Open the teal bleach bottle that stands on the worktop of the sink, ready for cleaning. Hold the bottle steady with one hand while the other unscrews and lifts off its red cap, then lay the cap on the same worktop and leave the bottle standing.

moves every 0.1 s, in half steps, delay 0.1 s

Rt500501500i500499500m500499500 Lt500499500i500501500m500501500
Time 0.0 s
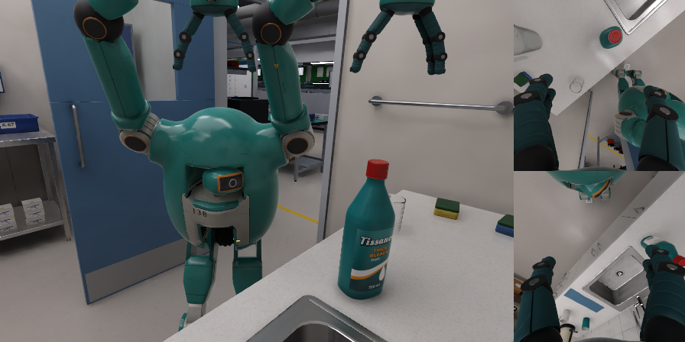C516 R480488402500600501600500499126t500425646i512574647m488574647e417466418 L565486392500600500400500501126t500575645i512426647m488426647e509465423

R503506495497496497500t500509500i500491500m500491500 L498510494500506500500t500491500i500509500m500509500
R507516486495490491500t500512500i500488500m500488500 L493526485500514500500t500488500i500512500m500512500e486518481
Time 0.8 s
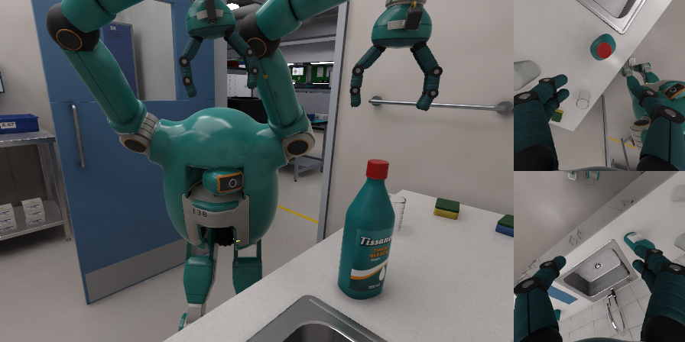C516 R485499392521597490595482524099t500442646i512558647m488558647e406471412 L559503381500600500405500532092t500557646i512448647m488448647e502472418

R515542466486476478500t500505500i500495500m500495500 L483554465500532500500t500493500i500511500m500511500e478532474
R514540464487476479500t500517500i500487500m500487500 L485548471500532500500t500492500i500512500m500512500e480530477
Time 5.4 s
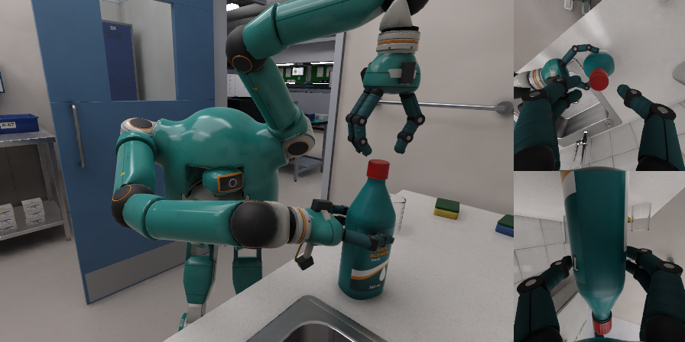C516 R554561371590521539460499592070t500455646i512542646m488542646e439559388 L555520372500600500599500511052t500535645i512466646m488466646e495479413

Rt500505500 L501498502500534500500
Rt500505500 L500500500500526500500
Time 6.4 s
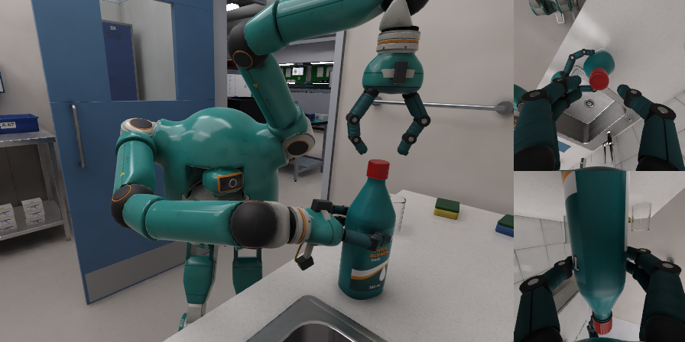C516 R554561371590521539460499592062t500460645i512540646m488540646e439559388 L555520372500600500599500484052t500535645i512466646m488466646e496477415

L500528500
L499534498
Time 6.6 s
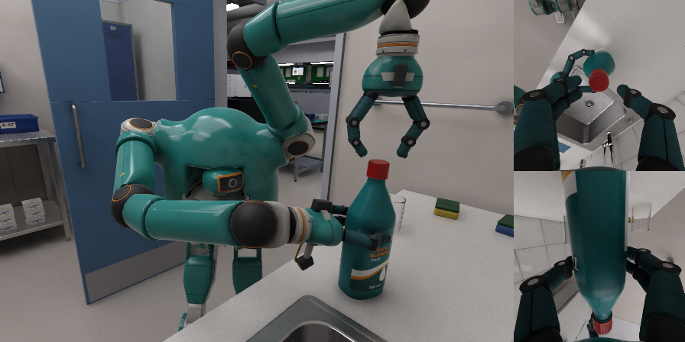C516 R554561371590521539460499592062t500460645i512540646m488540646e439559388 L555522372500600500599500484049t500533645i512468646m488468646e496477415

L500532500t500495500i500504500m500504500
L500526500t500495500i500504500m500504500
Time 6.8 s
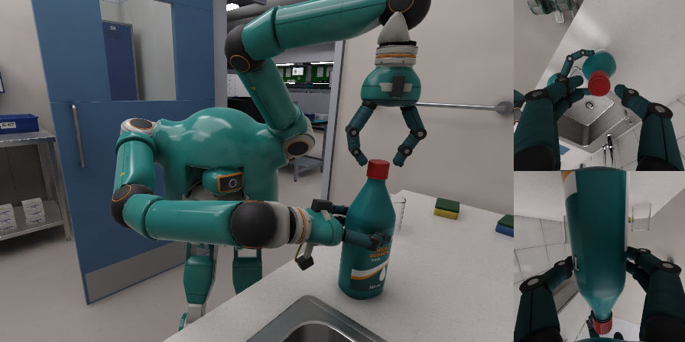C516 R554561371590521539460499592062t500460645i512540646m488540646e439559388 L555526372500600500599500484044t500531645i512470646m488470646e495479414

L500518500i500504500m500504500
L500510500t500495500i500504500m500504500
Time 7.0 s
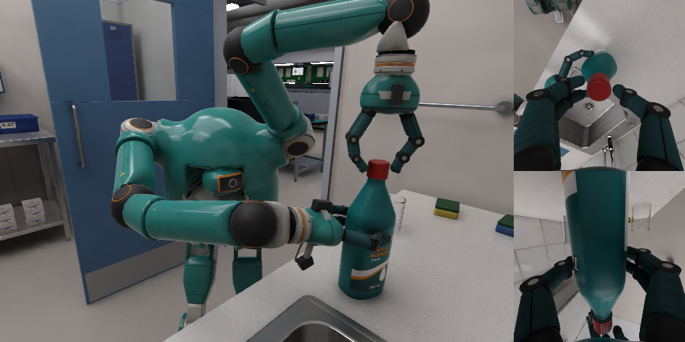C516 R554561371590521539460499592062t500460645i512540646m488540646e439559388 L555529372500600500599500484038t500527645i512472646m488472646e494480414

Lt500495500i500504500m500504500
Li500504500m500504500
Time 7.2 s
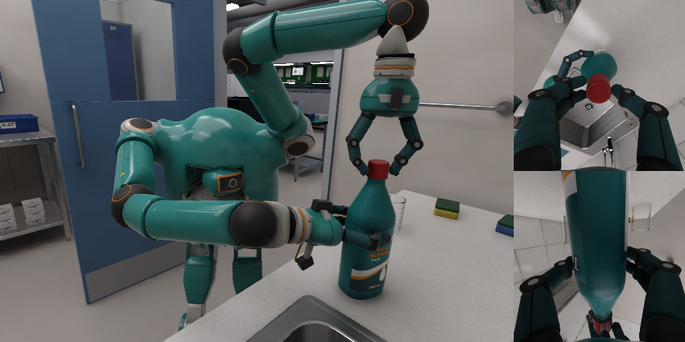C516 R554561371590521539460499592062t500460645i512540646m488540646e439559388 L555530372500600500599500484034t500525645i512474646m488474646e494480413

Lt500501500i500504500m500504500
L500500500501500502500t500501500i500504501m500504501
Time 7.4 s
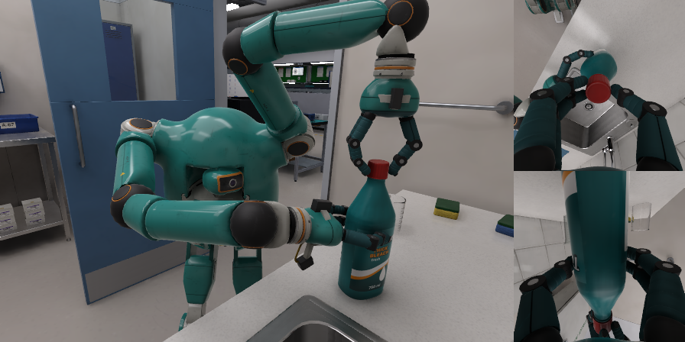C516 R553561371590521539460499592062t500460645i512540646m488540646e438559388 L555529372500600500599500484031t500524646i512476646m488476646e494480413

Li500499500m500504500
L500500500t500499500i500500499m500499500
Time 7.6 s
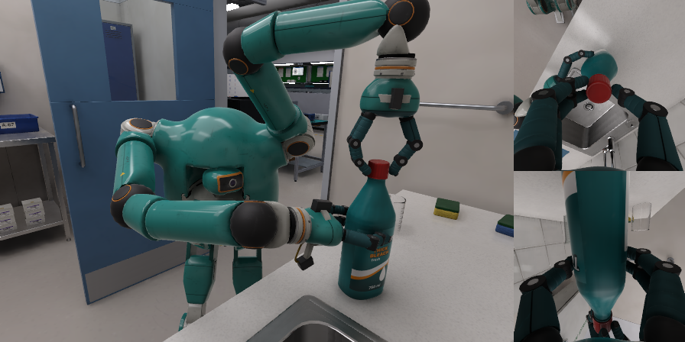C516 R554561371590521539460499592062t500460645i512540646m488540646e439559388 L555529372499600500599501484031t500525646i512477647m488478647e494480413

Lt500486496i500510497m500509497
Lt500474489i500519493m500518493
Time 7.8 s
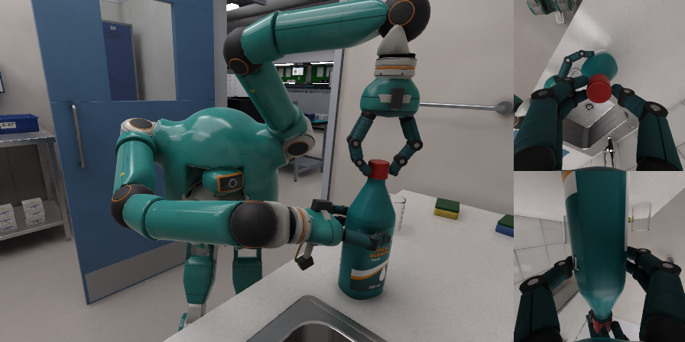C516 R554561371590521539460499592062t500460645i512540646m488540646e439559388 L555529372499600501599501484031t500525646i512477646m488478647e494480413

Lt500477491i500517495m500517494
hold
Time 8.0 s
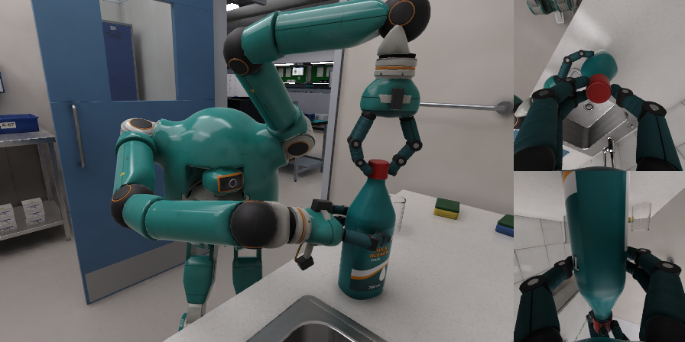C516 R554561371590521539460499592062t500460645i512540646m488540646e439559388 L555530372500600501599501484026t500522645i512478646m488479646e494480413

Lt500478491i500518494m500517494
L500498500500498500500
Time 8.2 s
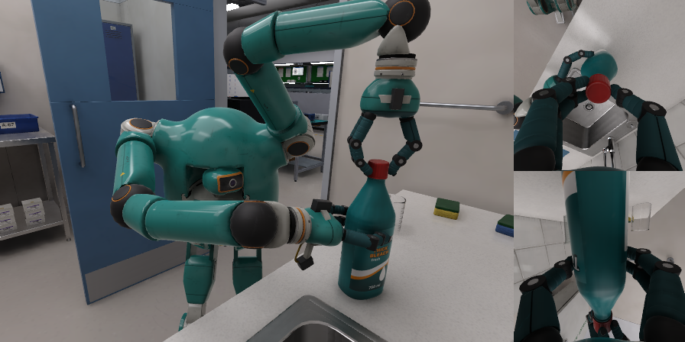C516 R553561371590521539460499592062t500460645i512540646m488540646e438559388 L555530372499600501599501484026t500522645i512478646m488479646e494480413

L500498500500488500500
L500498500499476498500
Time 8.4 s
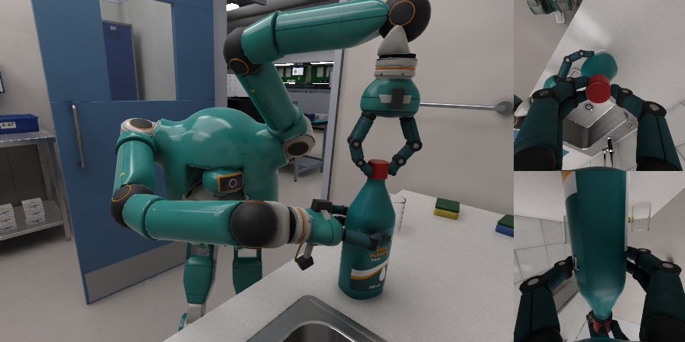C516 R553561371590521539460499592062t500460645i512540646m488540646e438559388 L555530372499600501599501486026t500522645i512478646m488480646e494480413

L498498501499464498500t500474488i500520492m500520492e495506497
L498498501500456500500t500471486i500523491m500522491
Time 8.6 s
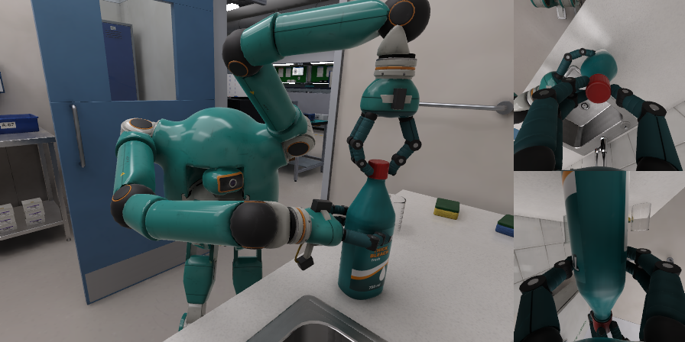C516 R553561371590521539460499592062t500460645i512540646m488540646e439559388 L555530372500600500600500496026t500522645i512478646m488480646e494481412

L501498502500446500500t500468484i500526490m500524490
L501498502500436500500i500525490
